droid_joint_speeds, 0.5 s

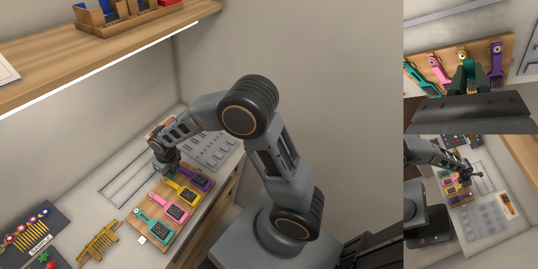R joints -14 28 112 -1 39 6, 474 102 92, 1 -1 -100, 14 -99 1, 20. Torso joints 493. Base. Camera 89 321 759, 47 -49 -73, -71 -70 1

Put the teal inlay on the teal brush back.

[-0.52, 0.04, -0.07, 0.01, 0.03, 0.49, 1.00, 0.000, 0.000, 0.000, 0.000]
